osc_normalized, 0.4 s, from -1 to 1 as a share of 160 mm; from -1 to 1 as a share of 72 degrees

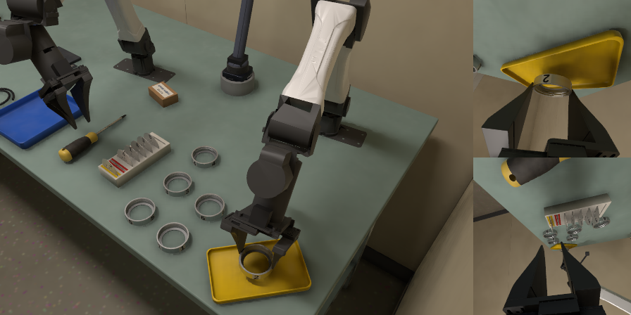R 453 -149 128, 14 64 -76, -97 22 0, 30. L 523 316 44, 57 -1 -82, -1 100 -2, 63. Camera 899 461 667, -65 -33 -69, -47 88 1

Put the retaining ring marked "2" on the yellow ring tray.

[0.000, 0.000, 0.000, 0.000, 0.000, 0.000, 0.20, -0.003, 0.000, -0.044, -0.001, 0.003, 0.001, -0.54]
